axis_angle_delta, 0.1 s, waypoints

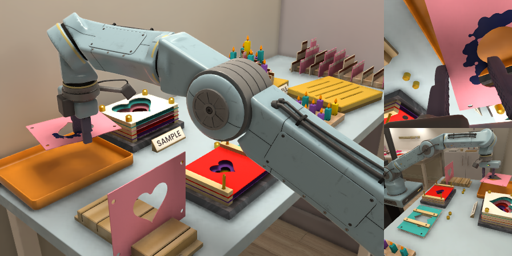R 764 39 900, 7 -2 -100, 97 -24 7, 41. Base. Camera 114 467 1264, 59 -69 -42, -76 -65 -2

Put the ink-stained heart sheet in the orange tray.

position: 1.0 1.0 -6.3; rotation: 0.03 0.05 1.00 8.5; gripper: 3.2
